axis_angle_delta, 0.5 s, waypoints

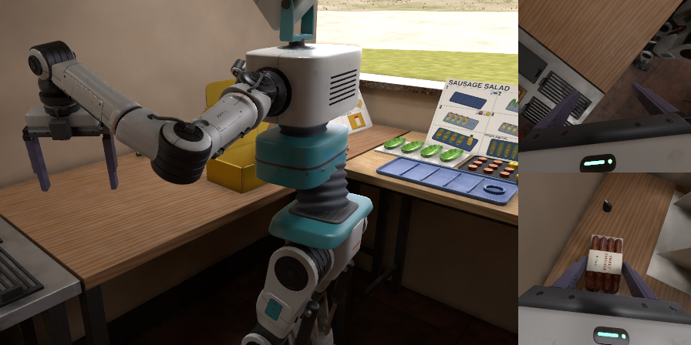R 594 -609 88, 6 -54 -84, -100 -9 -1, 84. L 286 535 202, 11 -14 -98, -79 -61 0, 128. Base. Camera -488 1051 550, 50 -79 -36, -84 -54 0

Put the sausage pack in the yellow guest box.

right position: -5.5 13.7 8.9; rotation: -0.01 0.34 -0.94 1.4; gripper: 7.5
left position: 0.0 0.0 0.0; gripper: 12.8
